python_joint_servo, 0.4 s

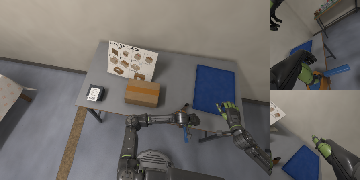R joints 98 87 -86 137 43 -59 63, 462 -307 1103, 49 0 -87, 87 1 49, 0, tips 64 96 80, 23 81 105, 5 84 111, -13 78 106, -32 68 91. L joints 67 5 -71 98 61 -69 11, 396 -167 953, 2 -5 -100, -27 96 -5, 48, tips 15 -15 124, 21 -78 125, 4 -79 125, -12 -79 122, -27 -81 109. Torso joints 415. Base. Camera 130 187 1977, 43 5 -90, 12 -99 0
right.servo_j([1.710, 1.515, -1.500, 2.398, 0.749, -1.024, 1.108])
right.gripper.move(0.000)
right.move_thumb(0.064, 0.096, 0.080)
right.move_index(0.023, 0.081, 0.105)
right.move_middle(0.005, 0.084, 0.111)
right.move_ring(-0.013, 0.078, 0.106)
right.move_little(-0.032, 0.068, 0.091)
left.servo_j([1.176, 0.084, -1.238, 1.703, 1.059, -1.209, 0.196])
left.gripper.move(0.048)
left.move_thumb(0.015, -0.015, 0.124)
left.move_index(0.021, -0.078, 0.125)
left.move_middle(0.004, -0.079, 0.125)
left.move_ring(-0.012, -0.079, 0.122)
left.move_little(-0.027, -0.081, 0.109)
torso.move(0.415)
base.move(0.000, 0.000, 0.000)

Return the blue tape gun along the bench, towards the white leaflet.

right.servo_j([1.710, 1.517, -1.500, 2.398, 0.752, -1.022, 1.108])
right.move_middle(0.005, 0.085, 0.111)
left.servo_j([1.139, 0.067, -1.280, 1.565, 1.204, -1.159, -0.115])
left.move_thumb(0.015, -0.016, 0.124)
left.move_middle(0.004, -0.078, 0.126)
